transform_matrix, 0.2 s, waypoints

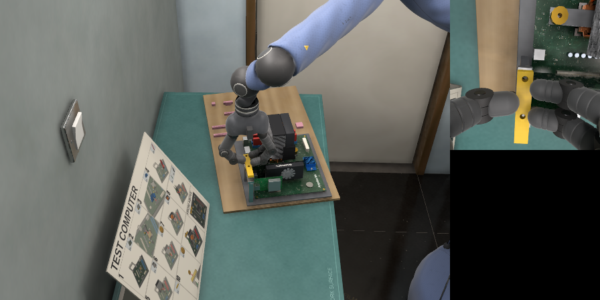R 891 126 917, -1 -1 -100, -98 -21 1, 9, tips 0 -17 159, 15 14 160, -15 14 160. Base. Camera 830 1218 1939, 8 -74 -67, -100 -9 -3
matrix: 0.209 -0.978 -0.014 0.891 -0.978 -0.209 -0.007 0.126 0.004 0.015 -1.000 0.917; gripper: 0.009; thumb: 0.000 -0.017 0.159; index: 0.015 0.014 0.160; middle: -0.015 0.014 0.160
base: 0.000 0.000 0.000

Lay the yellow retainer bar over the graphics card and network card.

matrix: 0.208 -0.978 -0.013 0.891 -0.978 -0.208 -0.007 0.127 0.005 0.014 -1.000 0.911; gripper: 0.000; thumb: 0.000 -0.010 0.154; index: 0.015 0.008 0.158; middle: -0.015 0.008 0.157
